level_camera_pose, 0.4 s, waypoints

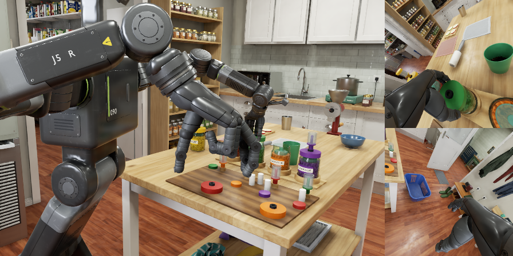R 37 164 472, 0 100 0, 100 0 1, 91, tips 15 -6 124, 24 100 125, 6 100 125, -10 41 66, -21 39 60. L 301 332 1386, 0 100 0, 6 0 -100, 73, tips 15 -4 125, 24 -92 126, 6 -92 125, -10 -43 56, -22 -42 50. Base. Camera 480, 1 21 98, 100 -3 0
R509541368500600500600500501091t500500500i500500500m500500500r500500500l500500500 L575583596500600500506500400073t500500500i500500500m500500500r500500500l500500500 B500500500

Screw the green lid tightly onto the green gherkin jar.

L575586597500600500507500400059t501467496i499517500m500517498l501501500
